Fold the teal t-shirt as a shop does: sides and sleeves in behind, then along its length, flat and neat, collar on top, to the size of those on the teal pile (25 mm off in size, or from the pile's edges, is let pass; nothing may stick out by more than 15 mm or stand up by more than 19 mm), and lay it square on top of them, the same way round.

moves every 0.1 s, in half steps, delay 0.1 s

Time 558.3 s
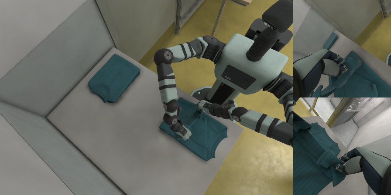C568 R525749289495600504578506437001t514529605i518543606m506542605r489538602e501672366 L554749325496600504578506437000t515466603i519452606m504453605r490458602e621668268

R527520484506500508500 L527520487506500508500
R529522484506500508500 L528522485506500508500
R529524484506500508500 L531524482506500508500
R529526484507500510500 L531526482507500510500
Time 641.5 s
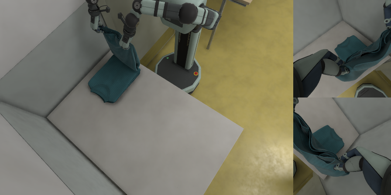C568 R409704446524594524441534427002t515528607i520544606m504542606r489540603e459632507 L446704416495589546559466573003t512472606i516457606m503457606r489460603e531651408

R501516501 L503516503
R501516501501500499500 L504516501
R501516499 L501518499501500501500
R500518494501500501500 L498520493503500500500
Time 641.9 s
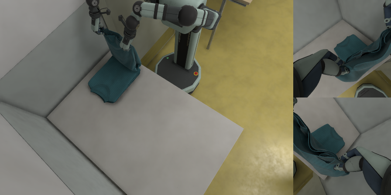C568 R409708446524594525441535427002t515528607i520544606m504542606r489540603e457633506 L446708416495589546559466573003t512472606i516457606m503457606r489460603e530653407

R496518487501498501500 L496518487
R493518482503498500500 L491518483503498500500
R488518478 L487518479
R484518473504498501500 L485518475
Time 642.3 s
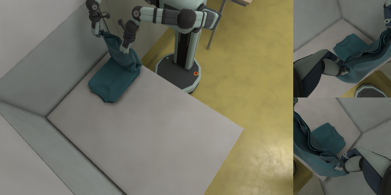C568 R407712444524593526442536427002t515528607i520544606m504542606r489540603e454634502 L444712414495588547558464573003t512472606i516457606m503457606r489460603e529656405

R482518472 L484518473503500500500
R484518471 L482520472
R482520472503500503500 L484520473503498500500
R484520476504498501500 L485520475503498500500
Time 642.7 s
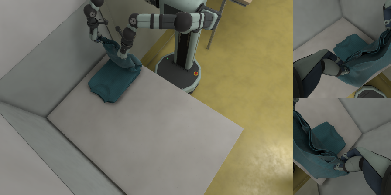C568 R402716437523593529442537427002t515528607i520544606m504542606r489540603e451638495 L440717408495587549558463573003t512472606i516457606m503457606r489460603e525659405

R487518476503498500500 L485520478
R488518478503498500500 L488520480503498500500
R488518480504500501500 L490518482504498501500
R490518482504500501500 L490516482
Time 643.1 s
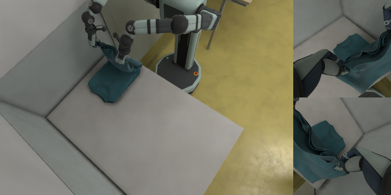C568 R398721432523592532443539428002t515528607i520544606m504542606r489540603e447642487 L436721402495586550557461573003t512472606i516457606m503457606r489460603e521664406

R493516482 L493514482503500500500
R493514485503498500500 L493514485
R493512487 L493512487
R493512487 L496512490503498500500
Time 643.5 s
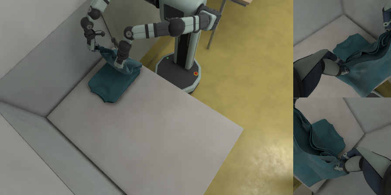C568 R395725428522591534443541428002t515528607i520544606m504542606r489540603e445647481 L433725398495585552557460572003t512472606i516457606m503457606r489460603e517668407

R496510490 L497510492
R497508492501500501500 L497508492
R497506492503498500500 L498508493
R498504493 L500506494
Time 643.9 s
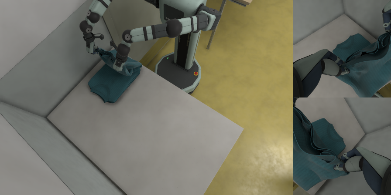C568 R394728426522591535444541429002t515528607i520544606m504542606r489540603e444650478 L431728396494584553556459572003t512472606i516457606m503457606r489460603e515671408

R499504496 L500504494501500499500
R499504496 L501504496
L503502500
R503498500501500501500
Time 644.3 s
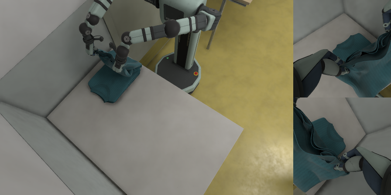C568 R392729424522591536444542428002t515528607i520544606m504542606r489540603e443652476 L430729395495584554556458571003t512472606i516457606m503457606r489460603e513673410

hold
hold
hold
hold
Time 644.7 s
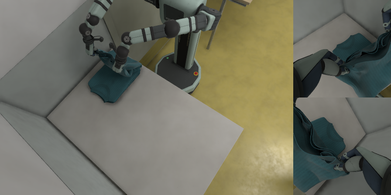C568 R392729424522591537444542429002t515528607i520544606m504542606r489540603e443652476 L430729395495584554556458571003t512472606i516457606m503457606r489460603e513673410

hold
L506500503
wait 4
R504498501
R506498503 L509500503 B501499500
